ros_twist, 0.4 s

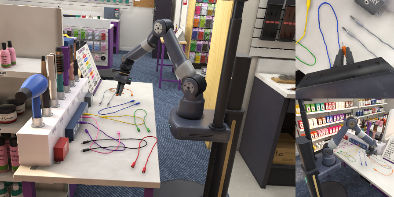R 490 -233 71, 20 27 -94, 79 -61 0, 11. Base. Camera 350 1421 661, -3 -94 -35, -100 0 7

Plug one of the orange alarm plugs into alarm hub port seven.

twist: {linear: {x: 0.033, y: 0.226, z: 0.002}, angular: {x: 0.00, y: 0.00, z: -1.42}}
gripper: {position: 0.000}
cmd_vel: {linear: {x: 0.000, y: 0.000}, angular: {z: 0.000}}
